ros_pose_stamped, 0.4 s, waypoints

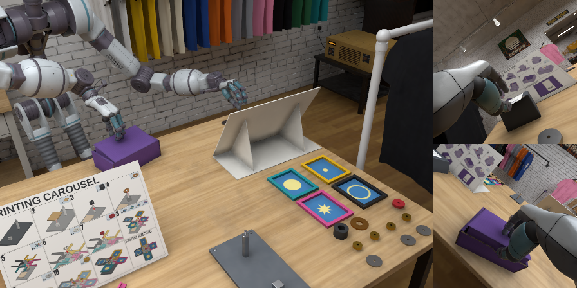R 608 -45 112, 18 -1 -98, 98 -2 18, 39, tips 22 28 153, 30 87 154, 6 89 154. L 823 494 104, 81 -25 -53, -51 15 -85, 24, tips 21 -35 153, 30 -80 155, 6 -81 154. Base. Camera 1875 -805 907, -58 62 -52, 75 66 -4
right_pose: {position: {x: 0.6081, y: -0.0454, z: 0.1117}, orientation: {x: 0.711, y: 0.698, z: 0.060, w: 0.065}}
right_gripper: {position: 0.0391}
right_thumb: {thumb_x: 0.0220, thumb_y: 0.0284, thumb_z: 0.1534}
right_index: {index_x: 0.0297, index_y: 0.0869, index_z: 0.1543}
right_middle: {middle_x: 0.0058, middle_y: 0.0889, middle_z: 0.1542}
left_pose: {position: {x: 0.8225, y: 0.4941, z: 0.1042}, orientation: {x: -0.521, y: 0.703, z: -0.391, w: 0.286}}
left_gripper: {position: 0.0244}
left_thumb: {thumb_x: 0.0212, thumb_y: -0.0355, thumb_z: 0.1533}
left_index: {index_x: 0.0299, index_y: -0.0800, index_z: 0.1547}
left_middle: {middle_x: 0.0057, middle_y: -0.0806, middle_z: 0.1541}
base: {forward: 0.0000, left: 0.0000, turn_left: 0.000}

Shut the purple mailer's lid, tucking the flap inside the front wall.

right_pose: {position: {x: 0.6060, y: -0.0445, z: 0.1058}, orientation: {x: 0.712, y: 0.699, z: -0.046, w: -0.047}}
right_gripper: {position: 0.0418}
right_thumb: {thumb_x: 0.0220, thumb_y: 0.0266, thumb_z: 0.1534}
right_index: {index_x: 0.0297, index_y: 0.0883, index_z: 0.1549}
right_middle: {middle_x: 0.0058, middle_y: 0.0894, middle_z: 0.1534}
left_pose: {position: {x: 0.8433, y: 0.4875, z: 0.0859}, orientation: {x: -0.522, y: 0.703, z: -0.389, w: 0.285}}
left_gripper: {position: 0.0140}
left_thumb: {thumb_x: 0.0212, thumb_y: -0.0415, thumb_z: 0.1533}
left_index: {index_x: 0.0299, index_y: -0.0750, index_z: 0.1547}
left_middle: {middle_x: 0.0058, middle_y: -0.0766, middle_z: 0.1541}
base: {forward: 0.0001, left: 0.0000, turn_left: 0.000}
